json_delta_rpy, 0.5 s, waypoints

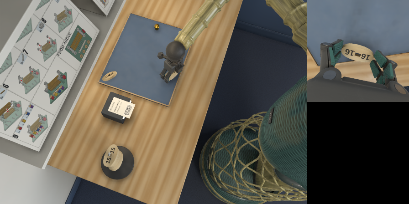R 623 -209 51, 1 0 -100, -49 -87 -1, 86. Base. Camera 527 401 1369, 10 -31 -95, -95 -30 0

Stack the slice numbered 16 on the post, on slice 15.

{"arm": {"position": {"x": 23.2, "y": 164.0, "z": 121.4}, "rotation": {"roll": 0.1, "pitch": 0.2, "yaw": 10.3}, "grip": 0.69}, "base": {"forward": 0.2, "left": 0.0, "turn_left": 0.0}}
